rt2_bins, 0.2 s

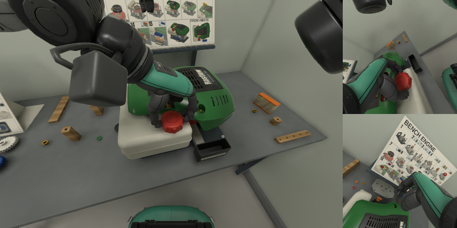R 581 62 414, 2 1 -100, 98 19 2, 0, tips 14 35 121, 25 52 126, 4 49 125, -10 43 56, -22 42 51. L 353 -5 239, 0 1 -100, -36 93 1, 52, tips 15 -8 124, 24 -76 125, 6 -76 125, -10 -40 66, -22 -39 59. Base. Head 0 35. Camera 183 1 447, 66 0 -75, 0 -100 0

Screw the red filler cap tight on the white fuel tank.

0 128 128 128 128 128 128 255 130 144 123 126 120 125 128 121 124 128 127 129 128 127 130 128 128 128 128 128 120 121 128 128 128 128 126 128 128 131 128 128 128 128 128 128 128 128 128 128 128 128
